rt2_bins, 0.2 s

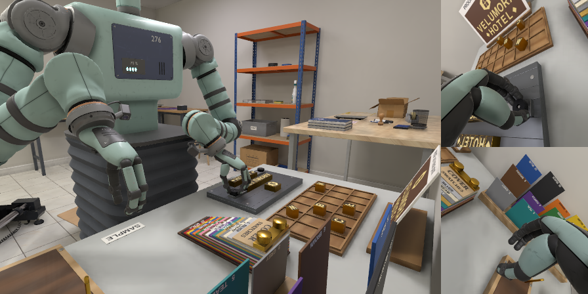R 381 -251 142, 0 0 -100, 100 0 0, 33, tips 12 16 104, 18 62 105, 4 62 105. L 321 93 36, 1 1 -100, -85 -53 -1, 17, tips 14 -25 104, 20 -54 105, 5 -56 105. Base. Camera 714 -420 303, -64 74 -22, 76 65 0

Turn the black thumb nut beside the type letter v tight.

0 128 129 128 128 128 128 148 128 128 128 128 128 128 128 128 128 128 128 128 127 128 54 252 128 125 127 128 130 127 128 130 128 128 128 128
